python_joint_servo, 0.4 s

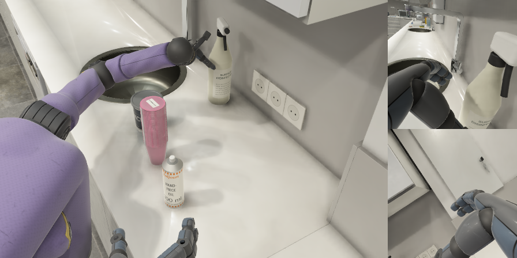R joints 71 31 -25 120 -108 52 -95, 478 -62 378, -10 99 -12, 96 13 26, 83, tips 17 -11 104, 26 92 107, 7 92 107. L joints -17 78 52 109 24 -115 133, 361 713 199, 49 52 -70, 72 -69 0, 83, tips 17 17 101, 26 -97 104, 7 -97 104. Torso joints 279. Camera 609 -344 819, -19 74 -64, 97 25 0
right.servo_j([1.241, 0.547, -0.429, 2.100, -1.887, 0.906, -1.656])
right.gripper.move(0.083)
right.move_thumb(0.017, -0.011, 0.104)
right.move_index(0.026, 0.092, 0.107)
right.move_middle(0.007, 0.092, 0.107)
left.servo_j([-0.303, 1.358, 0.903, 1.905, 0.424, -2.012, 2.320])
left.gripper.move(0.083)
left.move_thumb(0.017, 0.017, 0.101)
left.move_index(0.026, -0.097, 0.104)
left.move_middle(0.007, -0.097, 0.104)
torso.move(0.279)

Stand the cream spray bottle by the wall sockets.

left.servo_j([-0.310, 1.406, 0.814, 1.765, 0.449, -1.887, 2.370])
